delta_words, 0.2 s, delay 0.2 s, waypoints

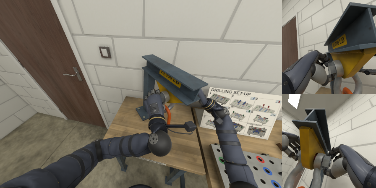R 211 322 400, -89 22 41, -11 -96 27, 38, tips 15 22 125, 21 75 126, 4 76 126, -12 68 121, -27 90 109. L 93 317 344, 30 50 81, 35 73 -58, 34, tips 15 -22 124, 22 -71 125, 4 -70 125, -13 -65 122, -27 -67 109. Base. Camera 646, 0 64 77, 100 0 0

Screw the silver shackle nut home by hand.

R up 1 near 1 tipnear 14 ccw 5 tipright 5 close 18t505539484i499474493m500487497r500498500l500498501 L up 1 near 1 tipaway 0 close 14t505462485i499525491m501511495r500500500l500500500 B500500500
